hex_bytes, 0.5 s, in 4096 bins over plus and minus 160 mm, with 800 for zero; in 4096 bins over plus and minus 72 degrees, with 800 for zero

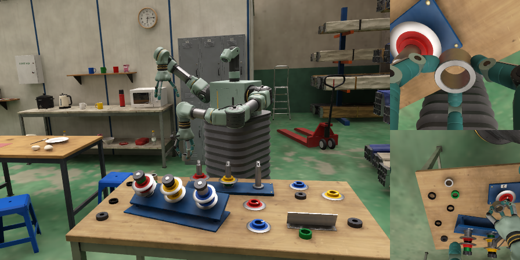R -191 185 1820, 0 100 0, 70 0 -71, 142, tips 0 -82 147, 71 41 147, -71 41 147. L -69 475 1549, -1 100 -1, -97 -1 23, 38, tips 0 28 146, 23 -14 146, -23 -13 146. Base. Camera 647, -1 21 98, 100 5 0

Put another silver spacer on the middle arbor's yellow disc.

8008008008008008000008008008008008008008008008008A915D6FD800800800D53800800800800800800800800800800800800
